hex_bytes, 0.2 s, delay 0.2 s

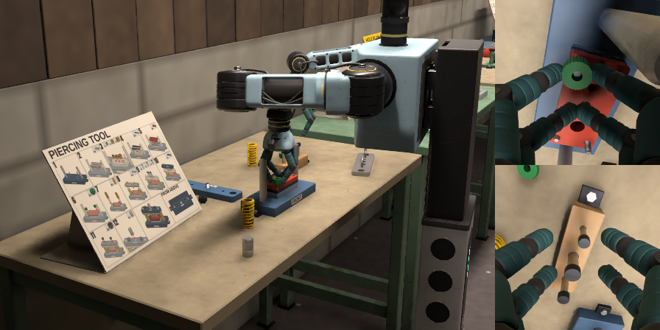R 156 546 2107, 0 100 0, 97 0 -26, 38, tips 19 -27 131, 19 27 131, -19 27 131, -19 -27 131. L 81 582 1739, 0 100 -1, -95 0 31, 19, tips 19 17 130, 19 -18 131, -19 -6 126, -19 5 127. Base. Camera 665, 0 30 95, 100 1 0

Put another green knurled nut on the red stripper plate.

800800800800800800A788008008008008008008008008008008008008127A67FD80B7E8D10F6A8008198198007CA81C8007D681D80082A81D800800800
